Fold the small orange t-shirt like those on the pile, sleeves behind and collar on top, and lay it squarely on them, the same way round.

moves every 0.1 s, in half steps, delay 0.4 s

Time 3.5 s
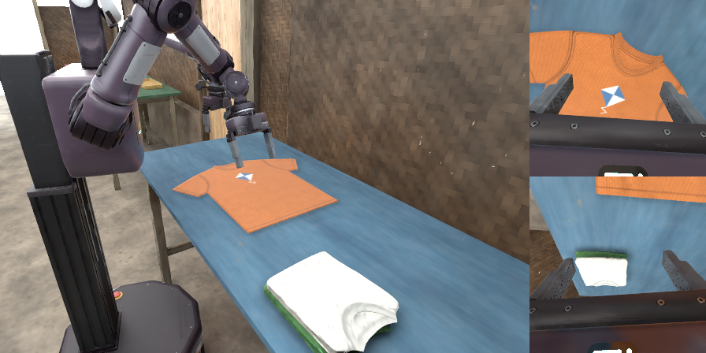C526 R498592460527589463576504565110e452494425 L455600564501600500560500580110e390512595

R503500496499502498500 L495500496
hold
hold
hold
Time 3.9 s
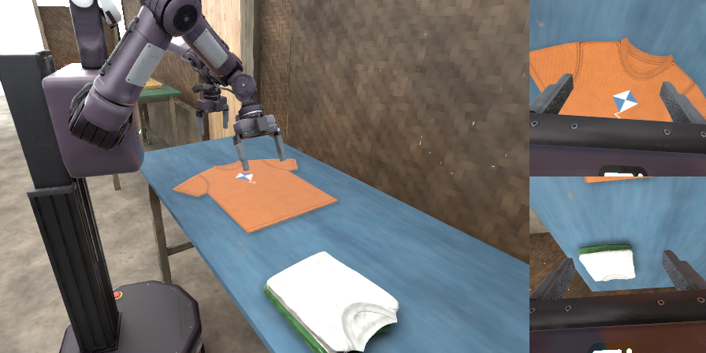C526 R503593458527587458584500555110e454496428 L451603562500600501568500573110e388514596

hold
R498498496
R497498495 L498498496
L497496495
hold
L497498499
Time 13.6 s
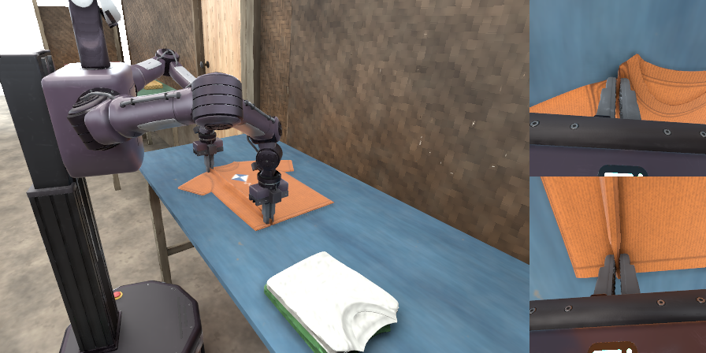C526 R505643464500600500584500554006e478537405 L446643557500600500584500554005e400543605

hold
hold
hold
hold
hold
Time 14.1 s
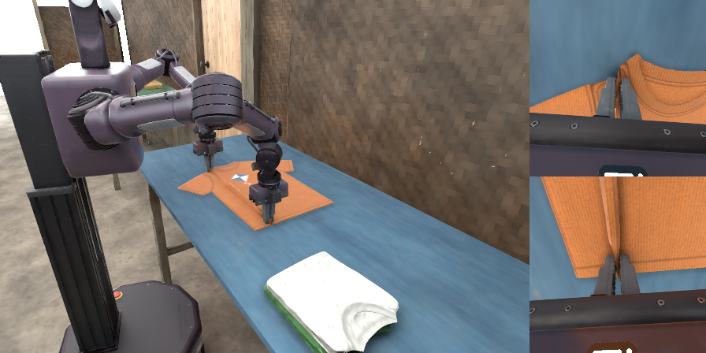C526 R505643464500600500584500554006e478537405 L446643557500600500584500554006e400543605

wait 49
R498500496 L497500499
R498492496e502490504 L497490499e505488497
R499478498e503476505 L497476499e505474497
R497462499e503464505 L497462499e505462497
R497452499e502458504 L497452499e504456498
R497442499e499452503 L497444499e502452499
R499446498e500454504 L497448499e502454499
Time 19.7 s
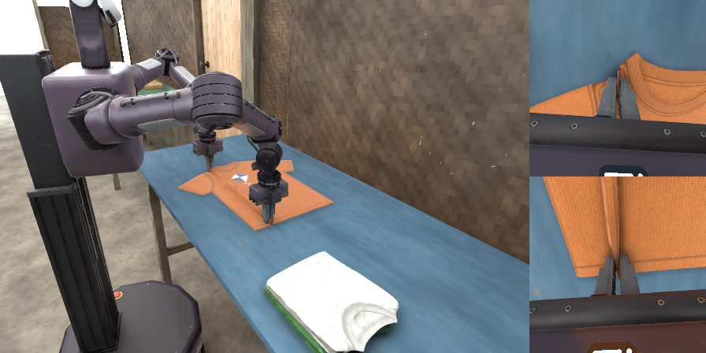C526 R505643464500600500584500554006e478536405 L446643557500600500584500554004e399542605

R499454498e503458505 L498456501e505456497
R499458498e503460505 L498456501e506456499
R497454499e503458505 L499454498e505456497
R497456499e503458505 L499456498e506458499
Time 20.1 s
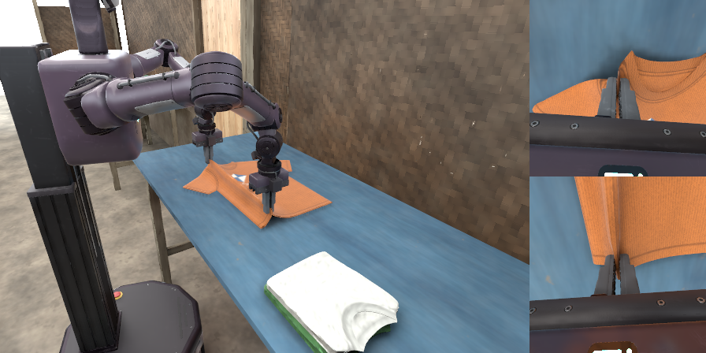C526 R505632464500600500584500554006e478526404 L446632557500600500584500554004e399532605

R497458499e503458505 L497458499e506458499
R498456496e503458505 L497456499e505456497
R499454498e503458505 L497452499e505454497
R499454498e503458505 L497454499e505456497
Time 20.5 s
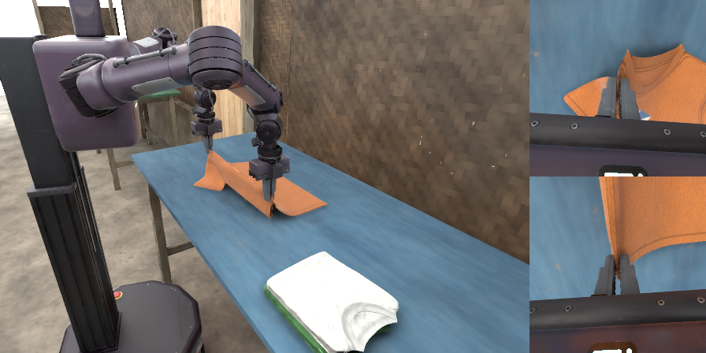C526 R505622464500600500584500554006e478516404 L446622557500600500584500554004e399522605

R497462499e504460507 L497462499e508460498
R497474499e505470509 L499474498e510466497
R499488498 L499488498
R499496498
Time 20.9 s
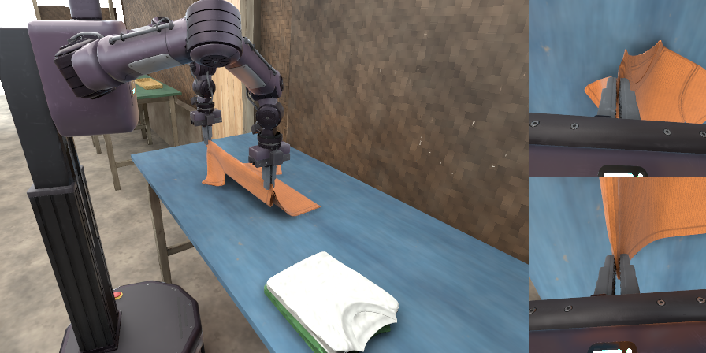C526 R505612464500600500584500553006e478506404 L446612557500600500584500554004e399512605

hold
hold
L497496499
hold
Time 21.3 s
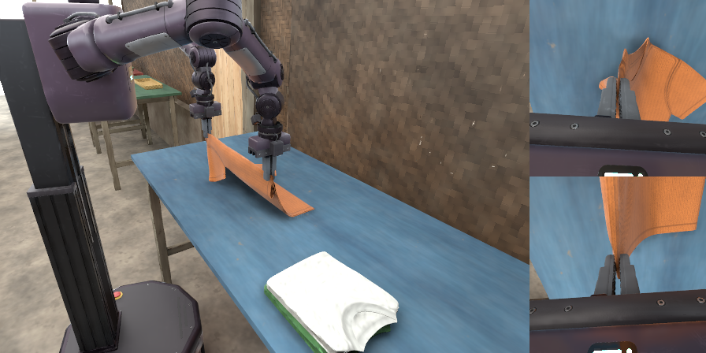C526 R505606464500600500584500554006e478500405 L446606557500600500584500554004e400505605

hold
hold
hold
hold
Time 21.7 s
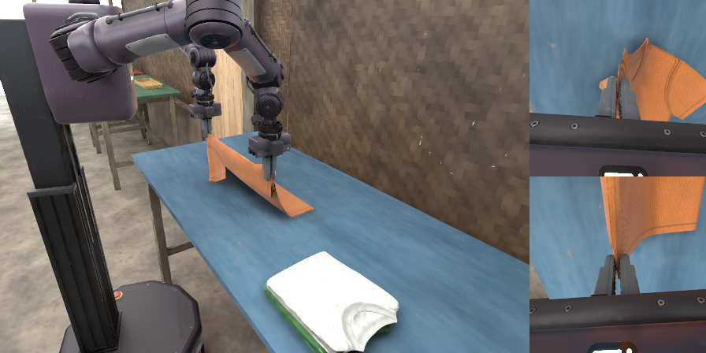C526 R505606464500600500584500554006e478500405 L446606557500600500584500554004e400505605

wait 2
R497492499 L497492499
R497488499 L497486499
R496482497 L497480499500502500500
R493476495 L498476501
R491470496500502500500 L499470503501502502500
R488464495500504500500 L501466502501504502500
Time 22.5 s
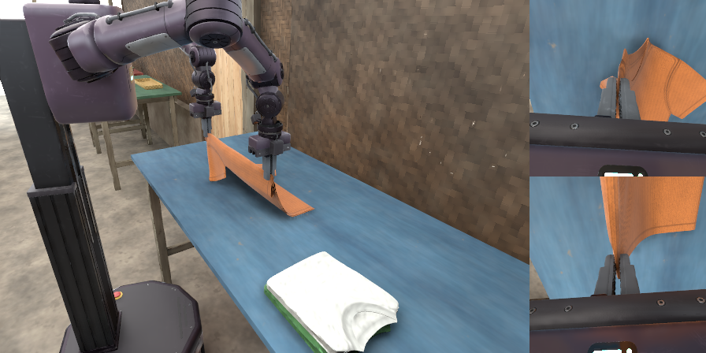C526 R505605464500600500584500554006e478500405 L446605557500600500584500554004e399505605

R485460493498506501500 L501460502500506500500
R479456491498508501500 L502454504500506500500
R476452490500508500500 L501452506500508500500
R474452489500508500500 L504452507500510500500e492478498
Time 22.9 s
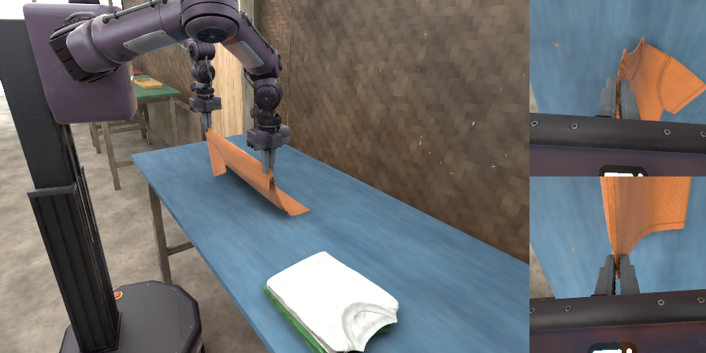C526 R504600464500600500585499553006e477497403 L446600558500600500585500553004e398504606

R471452489500510500500 L504452507500510500500e493466492
R468452488500510500500 L504452507501510502500e495464491
R464454488500512500500 L506452506502512499500e495472491
R464454488500512500500 L508454507502512499500e495470491
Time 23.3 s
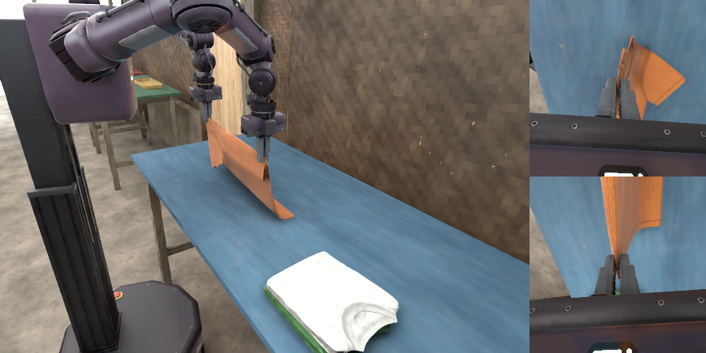C526 R500591462500600500588500548006e474494399 L447591559500600500587500549004e394501606

R462452489499512503500e477466487 L508454507500514500500e496466489
R459452488498514501500e474462489 L509452509500514500500e496468489
R456452490500516500500e472470486 L508452510500514500500e496468489
R453452489500516500500e468468483 L508452507500516500500e496466484
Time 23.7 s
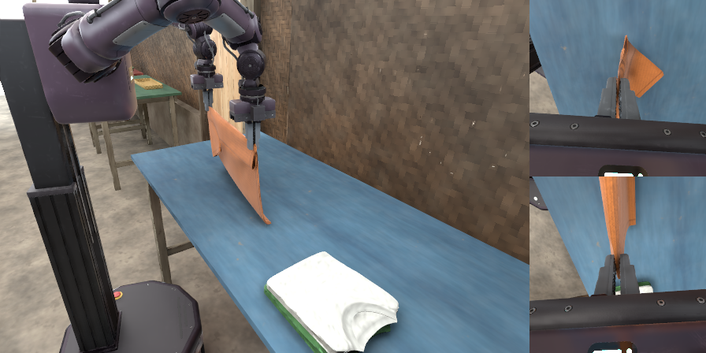C526 R493580460501600500592499540005e469490393 L448580560500600500592500540004e392494605

R452452487500516500500e469472485 L510452506500516500500e500466484
R450454488500516500500e467472486 L511452503500516500500e501466481
R450454491501516502500e464470488 L513454502500516500500e502462478
R448454492499516503500 L514454504500518500500e502466478
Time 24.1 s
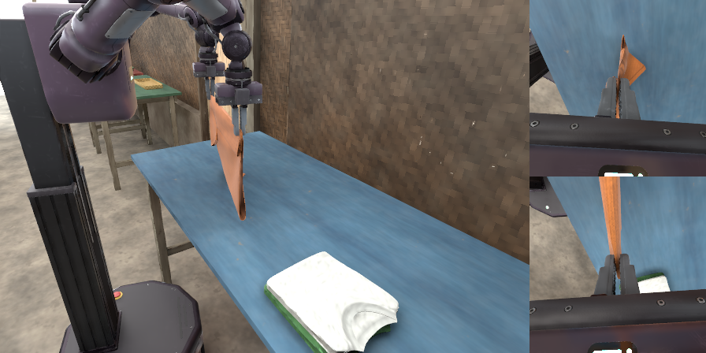C526 R484569457500600500596500529005e463483389 L451569563500600500595500530004e390487602

R451458493498516501500 L511458503500516500500
R456464494500514500500 L510464501500514500500
R461470496500512500500 L507468501502512499500
R469476497499510503500 L507474501502510499500
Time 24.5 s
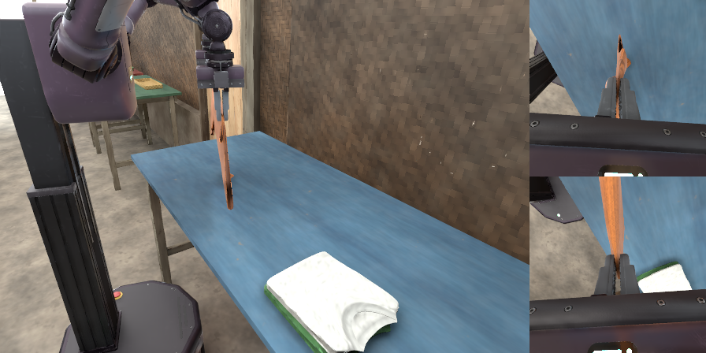C526 R473559455500600500599500517005e455477384 L454559564500600500598500518004e388479599

R476480497499508503500 L504480500500508500500
R481486499500506500500 L502486499500506500500e504482486
R488492500 L500492500500504500500
hold
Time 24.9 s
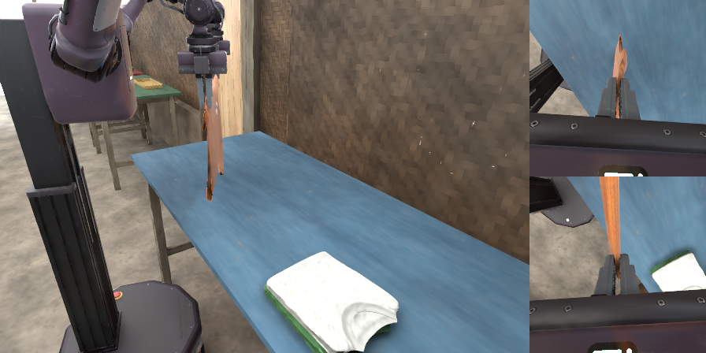C526 R464552454500600500600500507005e450475381 L456551564500600500600500507004e389475596

hold
hold
hold
hold
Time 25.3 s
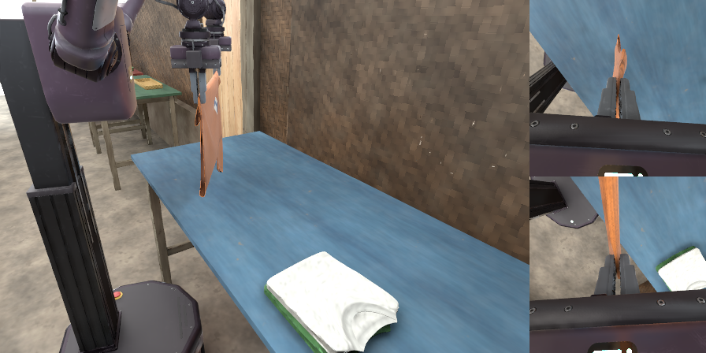C526 R461549454500600500600500503005e448474380 L457549564500600500600500503004e389472594

hold
hold
hold
hold
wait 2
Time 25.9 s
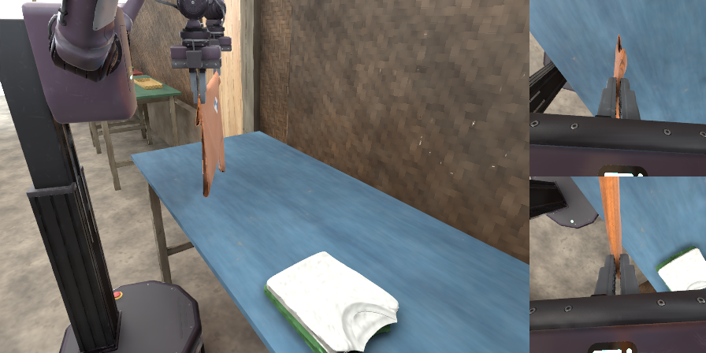C526 R461549454500600500600500503005e448474380 L457549564500600500600500504004e389472594

hold
R502502499 L504502498
R508506498 L511506499
R518510499 L518510499
R522514499 L522514499
R530518500 L528518501
R532520501 L532520501
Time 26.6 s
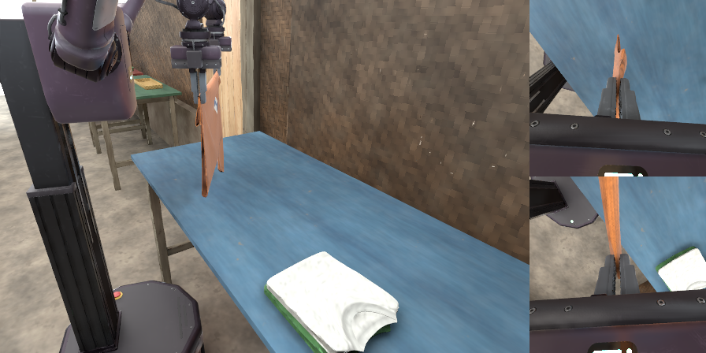C526 R461549454500600500600500503005e448474380 L457549564500600500600500504004e389472594

R534524500e513502511 L535524501
R534526500 L535526501
R534528500 L534528500
R534528500 L534528500
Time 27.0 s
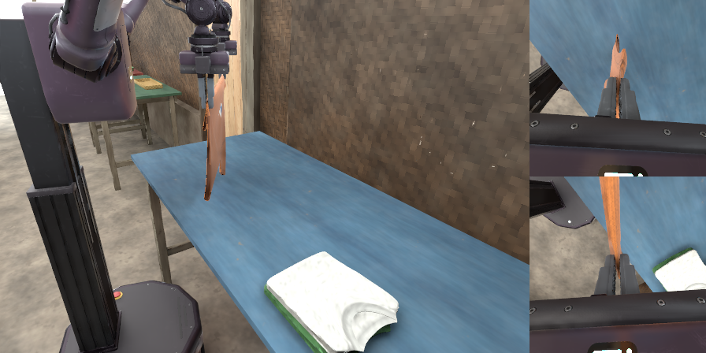C526 R467553454500600500600500503005e451475382 L463553564500600500600500503004e394473592

R534530500 L532530501
R532530501 L532530501e537506484
R530532500 L530532502
R530532500 L530532500
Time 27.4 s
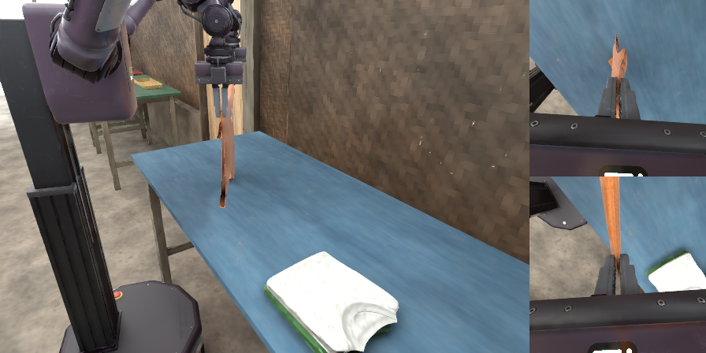C526 R475559455500600500600500504005e454477384 L471559565500600500600500503004e402474590

R530532500 L530532500
R532532501 L530532502e540526490
R532532501 L532532501e539534492
R530532502 L532532501
